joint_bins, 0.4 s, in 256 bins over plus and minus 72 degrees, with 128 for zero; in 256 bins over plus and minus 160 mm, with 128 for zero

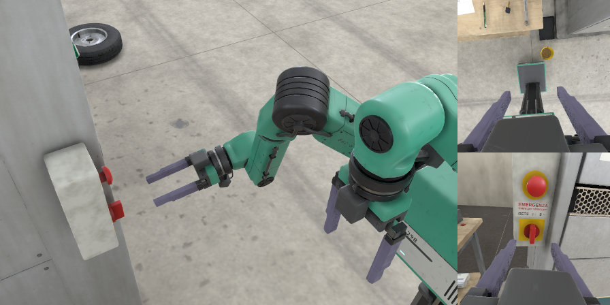R joints 135 16 140 128 146 80 20, 468 -480 1150, 96 -14 -22, -14 -99 0, 60. L joints 143 7 -84 80 142 -107 84, 327 -55 1378, 0 0 -100, 0 -100 0, 80. Torso joints 877. Camera 648 163 1902, -35 -62 -70, -87 49 1

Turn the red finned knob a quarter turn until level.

111 150 137 106 118 148 119 191 128 128 128 128 128 128 128 255 128
